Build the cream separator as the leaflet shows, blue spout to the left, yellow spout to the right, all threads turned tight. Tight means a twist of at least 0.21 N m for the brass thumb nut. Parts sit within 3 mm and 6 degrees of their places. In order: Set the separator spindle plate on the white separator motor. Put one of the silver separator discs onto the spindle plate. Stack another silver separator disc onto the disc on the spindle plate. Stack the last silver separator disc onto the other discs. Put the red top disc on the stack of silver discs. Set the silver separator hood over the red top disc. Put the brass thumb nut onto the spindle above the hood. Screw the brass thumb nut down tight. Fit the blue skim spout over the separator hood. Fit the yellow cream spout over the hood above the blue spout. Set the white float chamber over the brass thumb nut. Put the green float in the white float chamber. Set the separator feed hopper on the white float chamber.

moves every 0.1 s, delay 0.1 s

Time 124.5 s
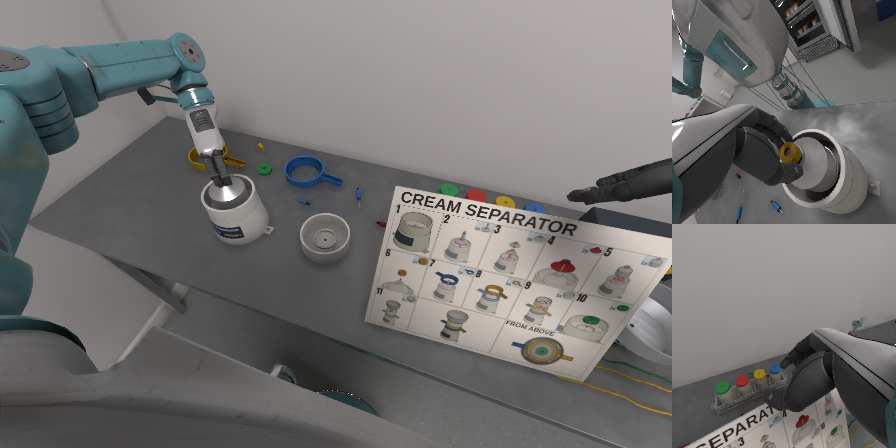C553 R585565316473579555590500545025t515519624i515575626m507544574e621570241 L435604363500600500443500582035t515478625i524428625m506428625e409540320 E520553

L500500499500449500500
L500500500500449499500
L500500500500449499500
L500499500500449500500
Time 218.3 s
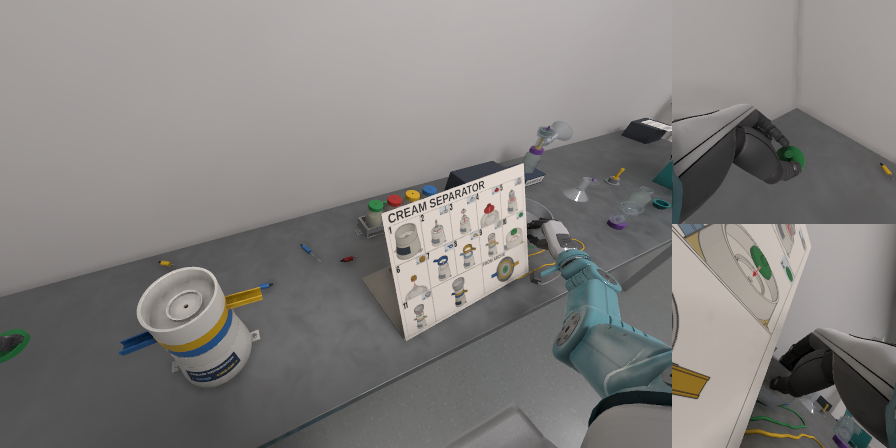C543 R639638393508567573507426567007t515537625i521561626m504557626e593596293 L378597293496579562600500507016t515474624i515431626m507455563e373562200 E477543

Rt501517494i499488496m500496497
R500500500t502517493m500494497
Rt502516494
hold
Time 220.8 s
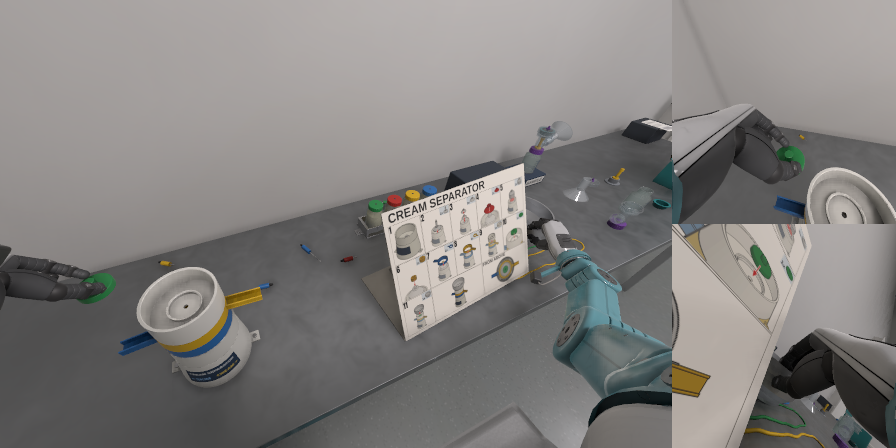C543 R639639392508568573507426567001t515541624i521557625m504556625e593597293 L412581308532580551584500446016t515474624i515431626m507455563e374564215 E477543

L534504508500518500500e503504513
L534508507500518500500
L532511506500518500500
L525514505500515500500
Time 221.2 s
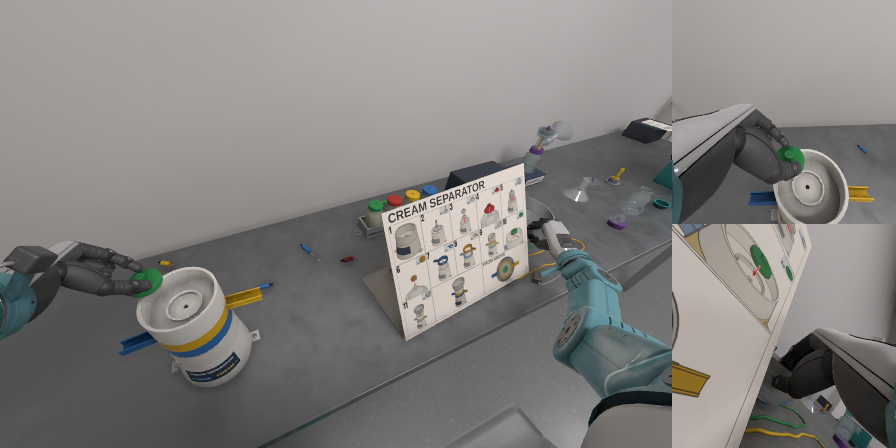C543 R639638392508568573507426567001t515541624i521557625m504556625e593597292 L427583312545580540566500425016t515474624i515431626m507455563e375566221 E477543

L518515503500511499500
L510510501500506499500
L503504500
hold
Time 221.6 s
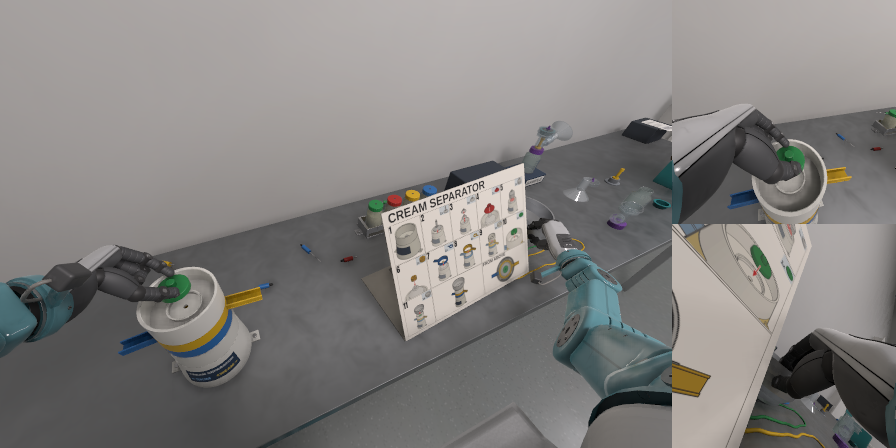C543 R639638392508568573507426567001t515541624i521557625m504556625e593597292 L434588313551580533555499417016t515474624i515431626m507455563e377570223 E477543

hold
hold
Rt501514495m501493497
hold
L499499500
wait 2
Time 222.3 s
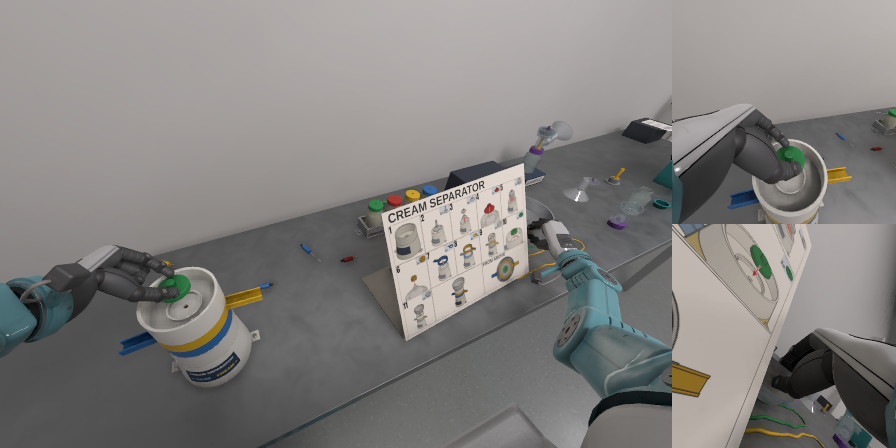C543 R639638392508568573507426567001t515540624i521557625m505555625e593597292 L434588313551580533556499417016t515474624i515431626m507455563e377570223 E477543

hold
L501508499500500501500
L501517499
L500521499
L500520500
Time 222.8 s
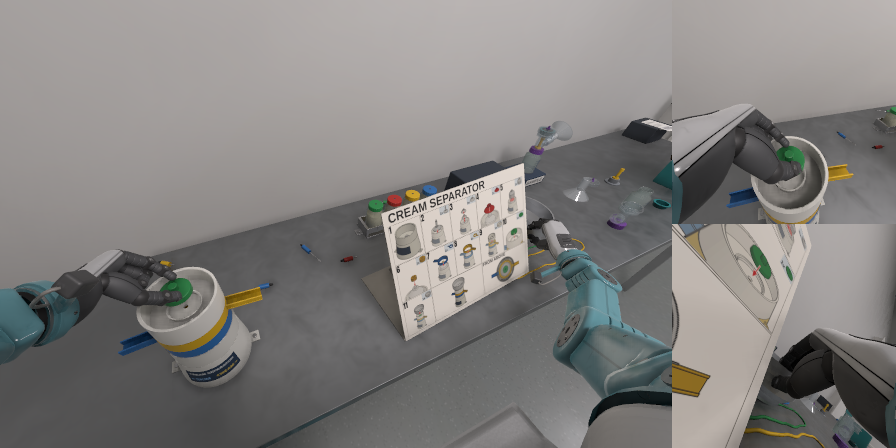C543 R639638392508568573507426567001t515540624i521557625m505555625e593597292 L434592313550580533556500417016t515474624i515431626m507455563e377571222 E477543

L500516500
L500512500
L499507500
L500505499
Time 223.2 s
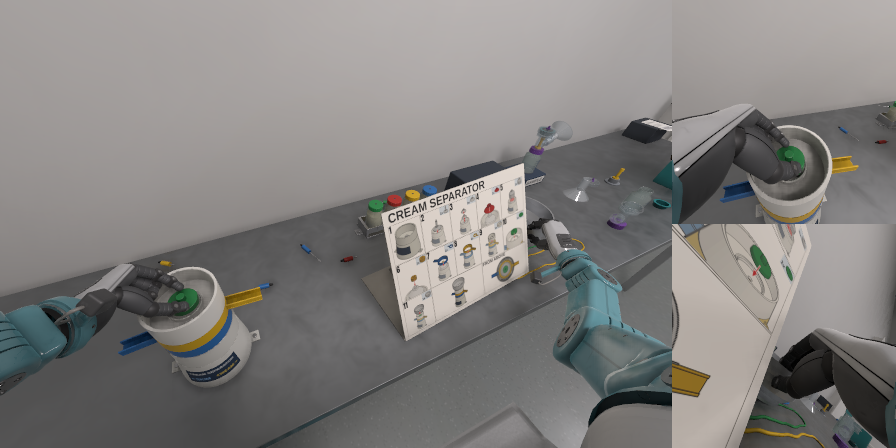C543 R639638392508568573507426567001t515540624i521557625m505555625e593597292 L434599313550580533556500417016t515474624i515431626m507455563e378574220 E477543

hold
L500501500
hold
hold
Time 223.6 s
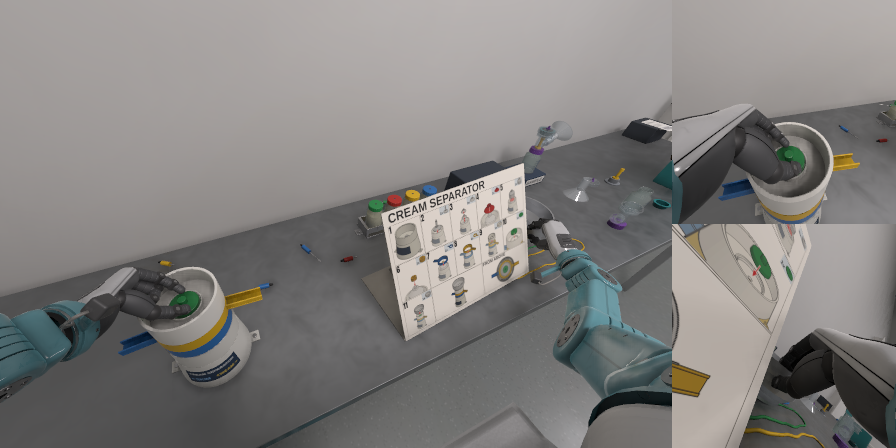C543 R639638392508568573507426567001t515540624i521557625m505555625e593597292 L434600313550580533556500417016t515474624i515431626m507455563e378575220 E477543

Li501512497
Lt501492498i501508498m500500503
Lt500500499i500501499m500501506
Lt500506500i500495500m500501510
Lt500507500i500494500m500501508
Lm499500506
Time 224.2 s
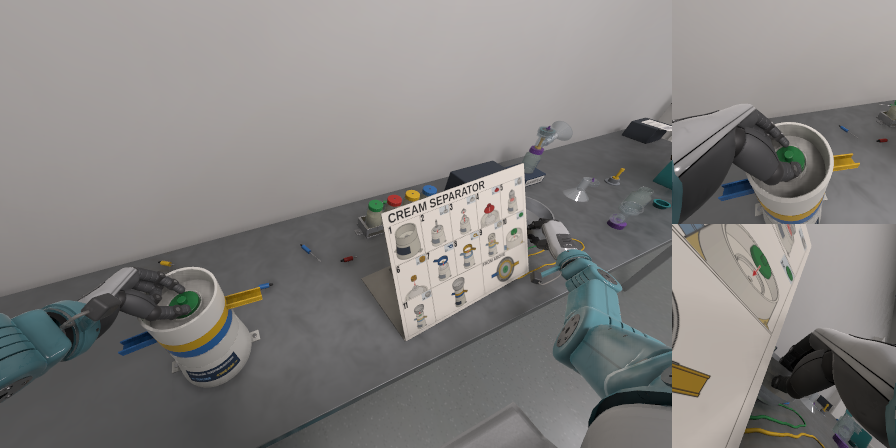C543 R639638392508568573507426567001t515540624i521557625m505555625e593597292 L434600313550580533556500417017t515476624i515430625m507456569e378575220 E477543

Lt500502500
Lm500500501
hold
L500498500i500501500
L500496500
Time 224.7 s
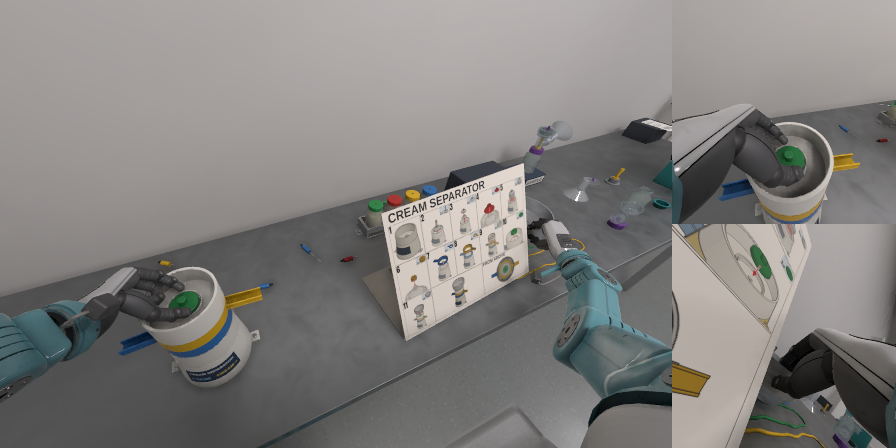C543 R639638392508568573507426567001t515540624i521557625m505555625e593597292 L434600313550580533556500417025t515481624i516425625m506456574e378575220 E477543

hold
Rt502514495i500492497m500493496
hold
hold
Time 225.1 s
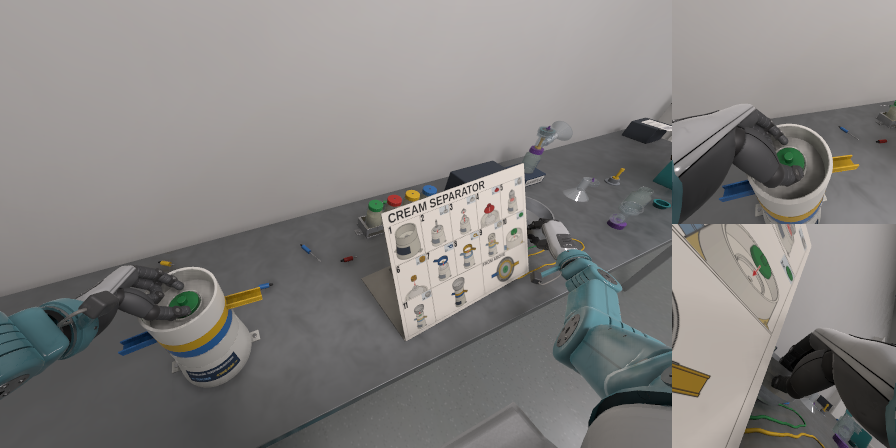C543 R639638392508568573507426567001t515540624i521557625m505555625e593597292 L434599313550580533556500417024t515481624i516426625m506457574e378574220 E477543

L498486498e496490502
L496472497
L496466497
L496469498
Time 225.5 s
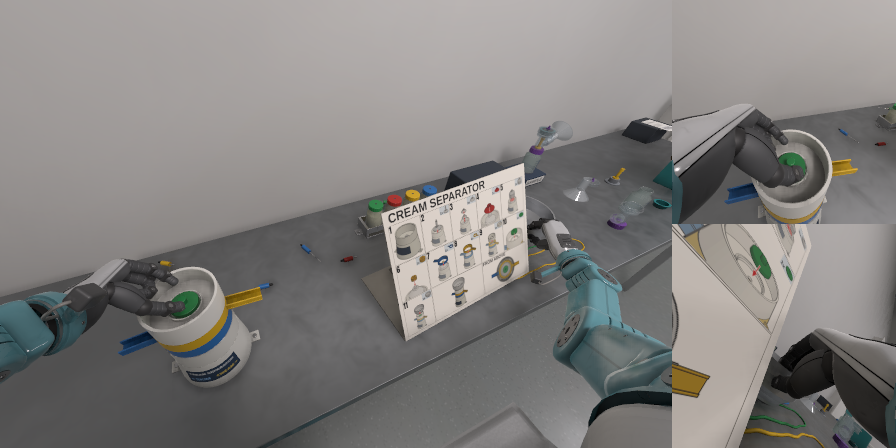C543 R639638392508568573507426567001t515540624i521557625m504555625e593597292 L434593312550580533556500417024t515481624i516426625m506457574e377571220 E477543

L498481498
L499494499
hold
hold
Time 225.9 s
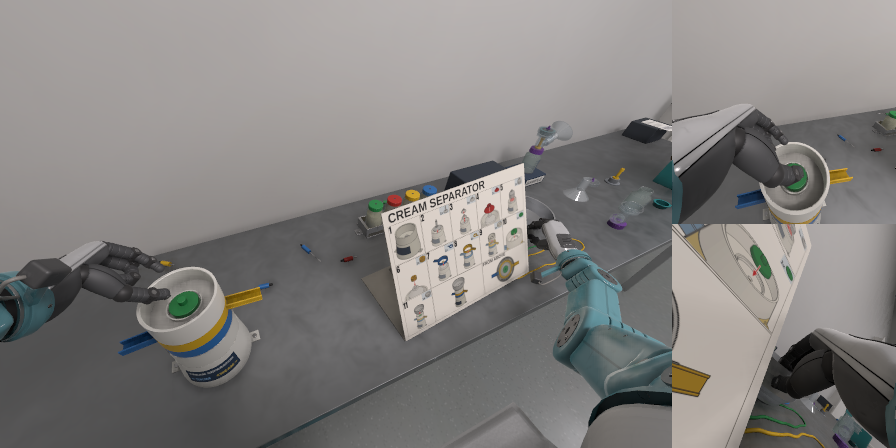C543 R639638392508568573507426567001t515540624i521557625m504555625e593597292 L433585311550580533556500417024t515481624i516426625m506457574e376567222 E477543

R502486499 L488502496500494500500
R503471499 L476505491500487500500
R506457497501496500500 L469507487501484500500
R509450495501491500500 L467510487501482500500
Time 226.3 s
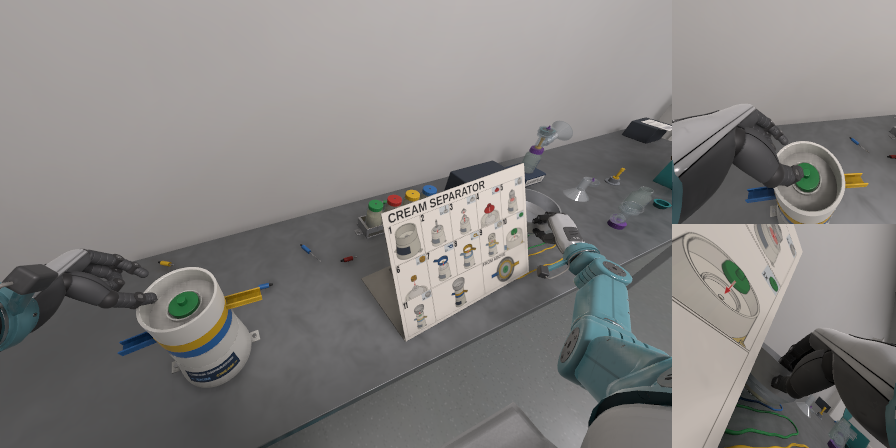C543 R640630392507568573506427568001t515540624i521557625m504555624e593599289 L426586309546580539565500424024t515481624i516426625m506457574e375567218 E477543

R513446495501489500500 L466511487500481500500
R513446495501489500500 L466512487500481500500
R512445495501489500500 L467514487500481500500e498494482
R511445494501489500500 L467515488500481500500
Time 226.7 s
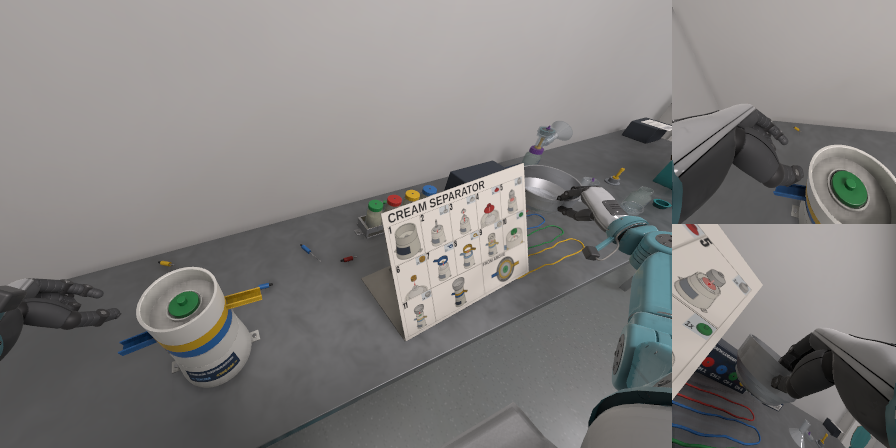C543 R645608390496568574495426567001t515540624i521557625m504555624e604592285 L411591304533579551584500445024t515481624i516426625m506457574e374565208 E477543

R509446493500489500500 L467516488500481500500
R505446492500489500500e522470500 L468518488500481500500
R499445490501489500500e519472498 L468518488500481500500
R493446489501489500500e515476498 L468518488500481500500
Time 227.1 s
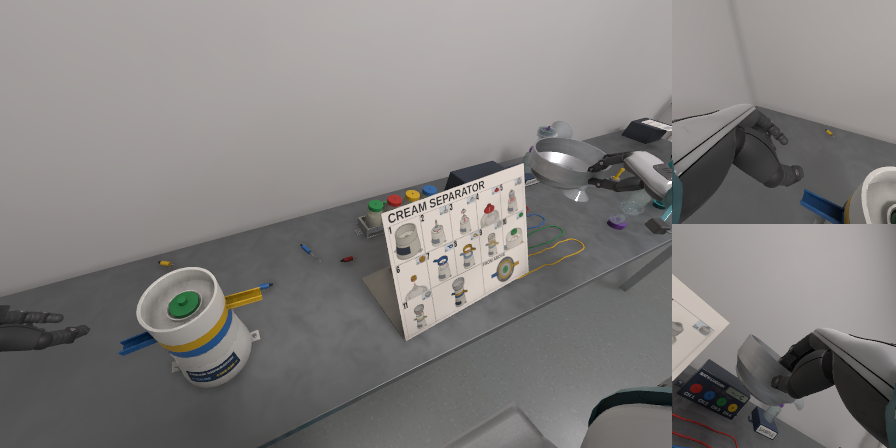C543 R648584387484568572484427566001t515540624i521557625m504555624e614580285 L396598299518579558596500471024t515481624i516426625m506457574e374564201 E477543

R486449487501489500500e511483496 L469519489501482500500
R478453486501489501500e508489494 L471520490501482501500
R470459484501489501500 L474517491500484501500
R463466483500489500500 L480514492500487500500
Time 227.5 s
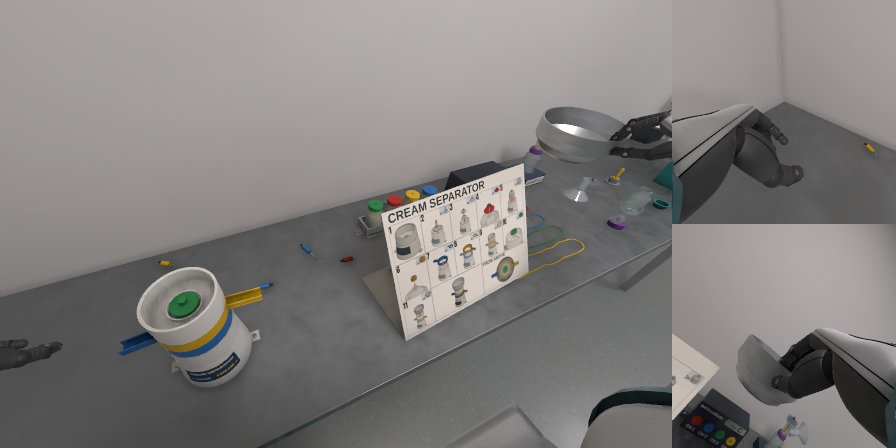C543 R640563381472567568474426562001t515540624i521557625m504555624e620572283 L383606294501579562600500498024t515481624i516426625m506457574e374566199 E477543

R457474483500489500500 L489508496500492500500
R453480483501489501500 L497503499
R451485484501488501500t503514495 L499500500
R450489484501488501500e497511492
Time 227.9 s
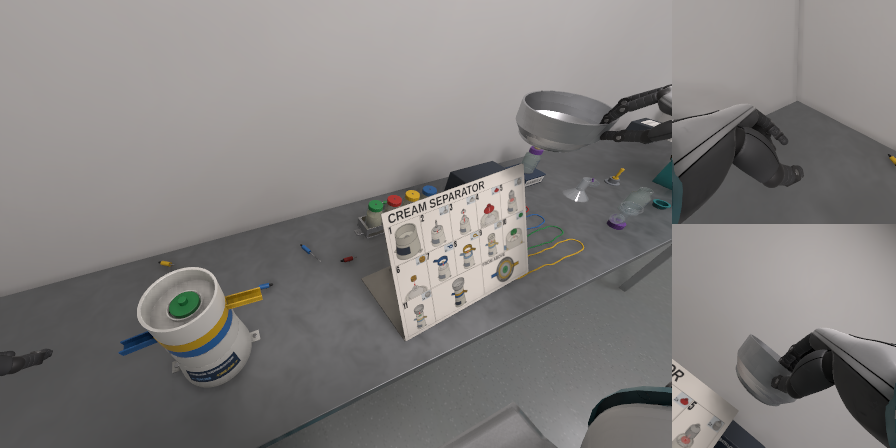C543 R621553373462568563464427558001t515540624i521557625m504555624e620575280 L378609292495579562600500507024t515481624i516426625m506457574e375568199 E477543

R449492484501489501500
R449495484501489501500
R449497484501488501500
R449499484500488501500
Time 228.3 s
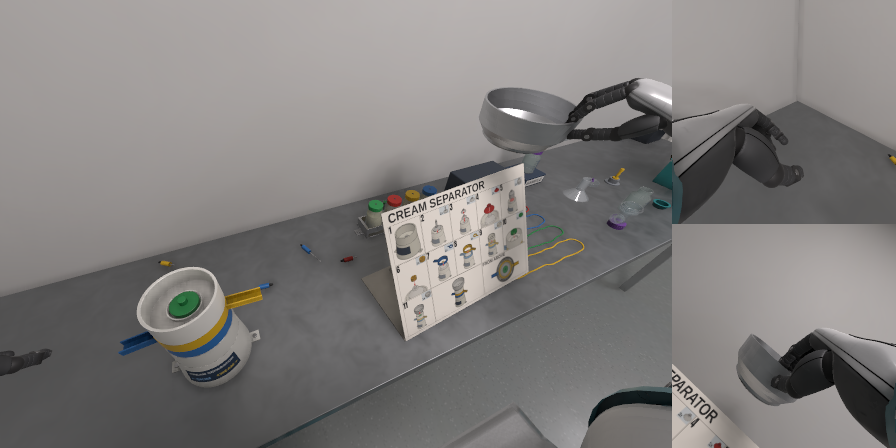C543 R598550366452568556455426551001t516540624i521557625m504555624e618579277 L378609292495579562600500507024t515481624i516426625m506457574e375567199 E477543

R448500484500489501500e496508496
R448502485501489501500e496507497
R449503485501488501500e496507499
R449504485500488501500
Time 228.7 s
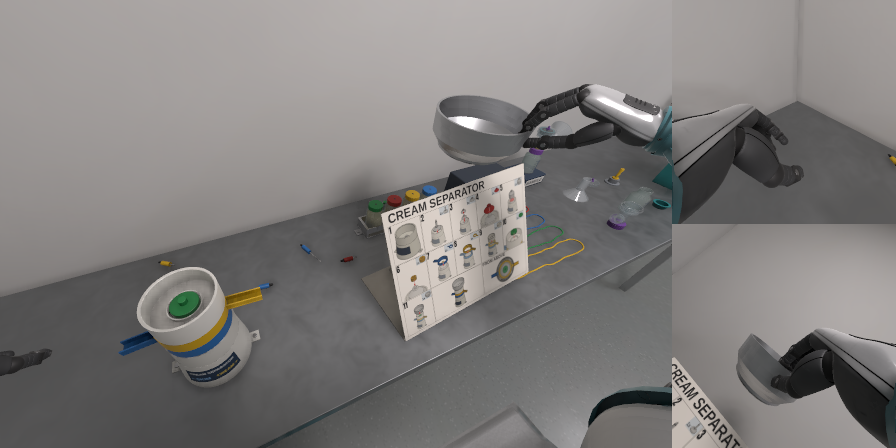C543 R576550358444568547447426543001t516540624i521557625m504555624e617583275 L378609292495579562600500507024t515481624i516426625m506457574e375567199 E477543

R448505484500489501500
R449505484501489501500
R449506484501489501500
R449507484500489501500
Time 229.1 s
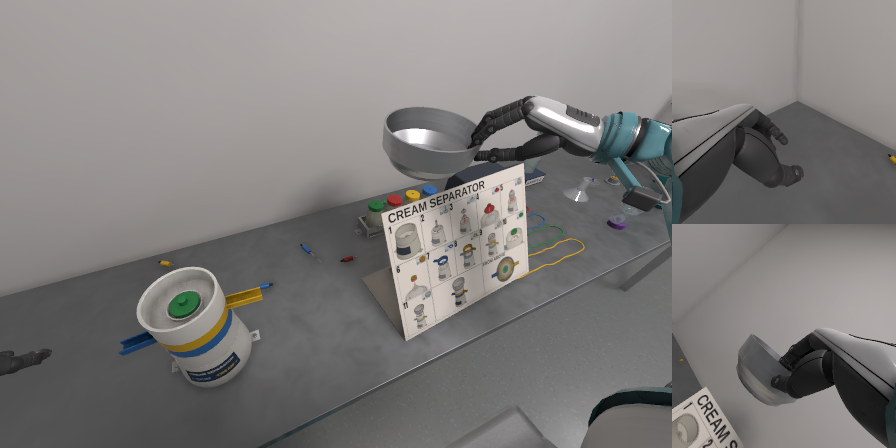C543 R553552351436568537441426533001t516540624i521557625m504555624e615585276 L378609292495579562600500507024t515481624i516426625m506457574e375567199 E477543

R450507484500488501500e498499509
R450508484501488501500e498497511
R450509484501489501500
R450510484500489501500
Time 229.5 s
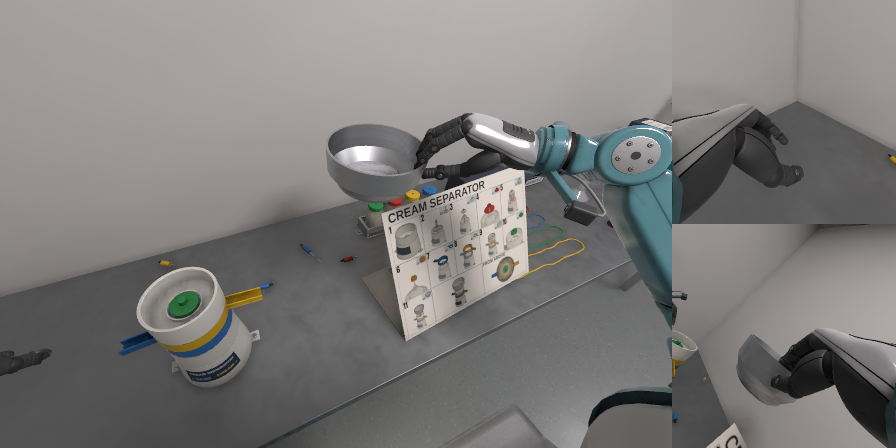C543 R531556343431568525436426523001t516540624i521557625m504555624e614584280 L378609292495579562600500507024t515481624i516426625m506457574e375567199 E477543

R450511484500489501500
R450511483501490501500
R451512483501490501500
R451513482500491501500
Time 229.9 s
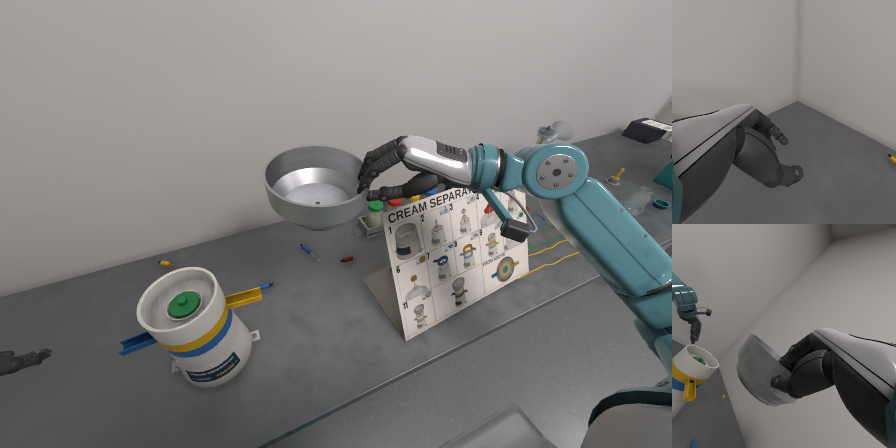C543 R509561334428568514434426512001t516540624i521557625m504555624e611582289 L378609292495579562600500507024t515481624i516426625m506457574e375567199 E477543

R451513482500495501500
R451514482501498501500
R451515481
R451515480e455530508
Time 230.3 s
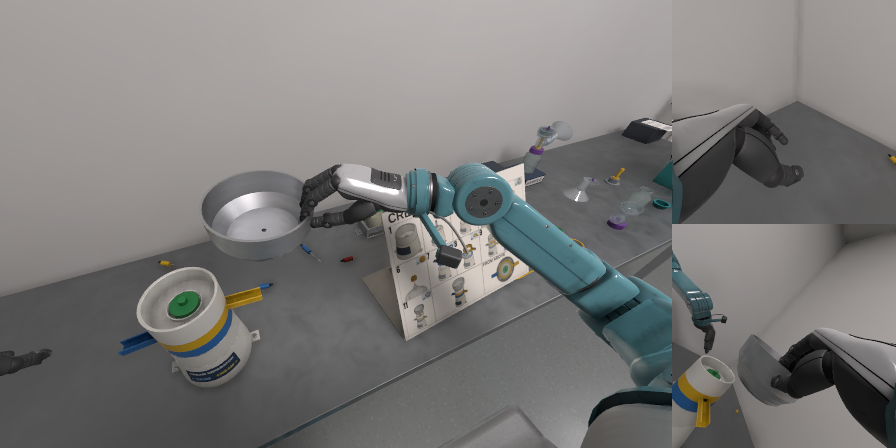C543 R488568326427568509433426508001t516540624i521557625m504554624e600586298 L378609292495579562600500507024t515481624i516426625m506457574e375567199 E477543

R451515480500500501500e450533501
R452517480e449531495
R455519481
R459519482
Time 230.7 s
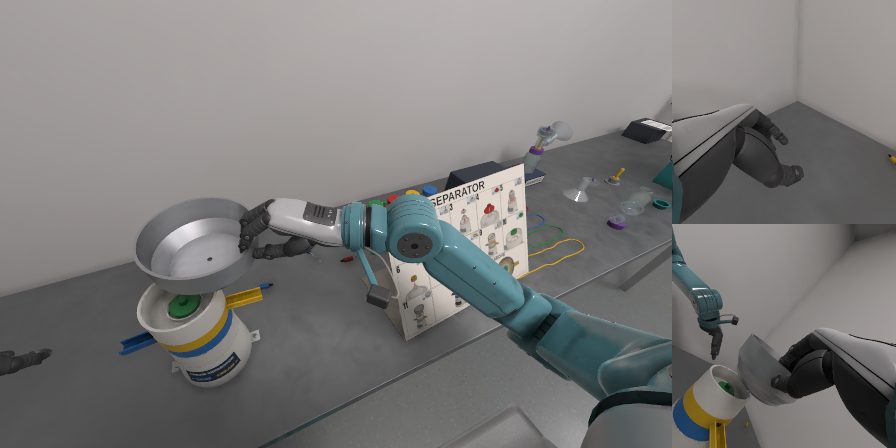C543 R468575316426567508433426507001t516540624i521557625m504555624e580599299 L378609292495579562600500507024t515481624i516426625m506457574e375567199 E477543

R468517486
R478515490
R489509495t501515495i499493498m500494497
R496502498
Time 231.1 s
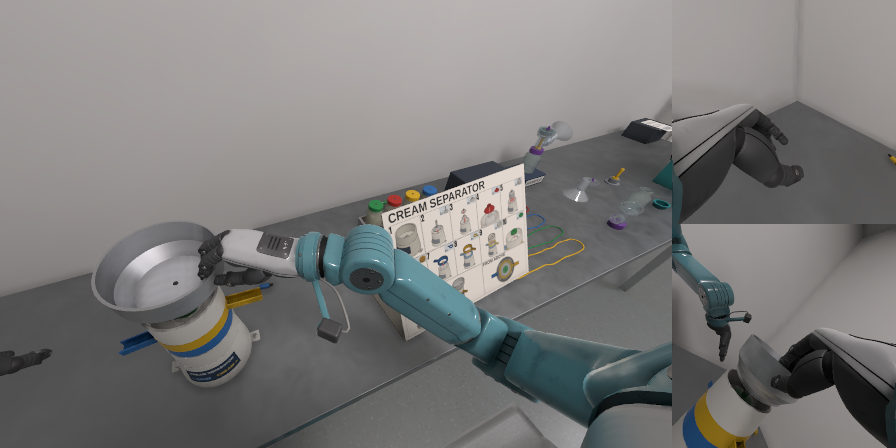C543 R455582311427567509433426507001t516540624i521557625m504555624e567606294 L378609292495579562600500507024t515481624i516426625m506457574e375567199 E477543

hold
hold
Ri500491497
hold
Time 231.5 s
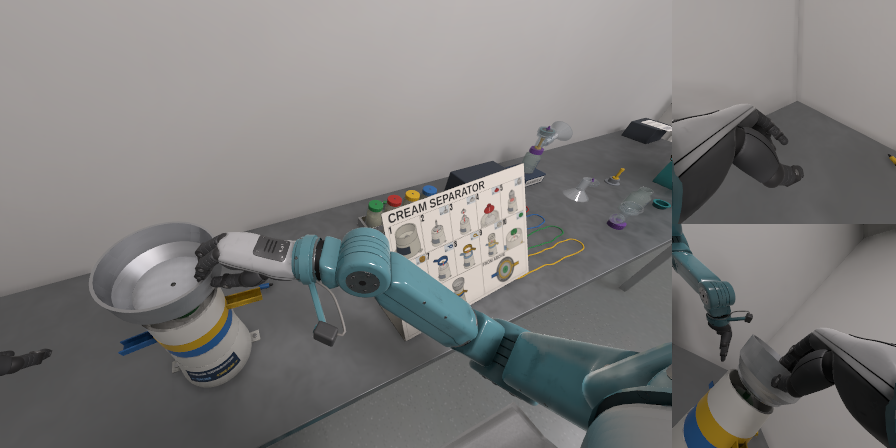C543 R455582310427567509433426507001t515541624i521558625m504555624e566607293 L378609292495579562600500507024t515481624i516426625m506457574e375567199 E477543

R500500501
hold
R500500501500500501500
hold
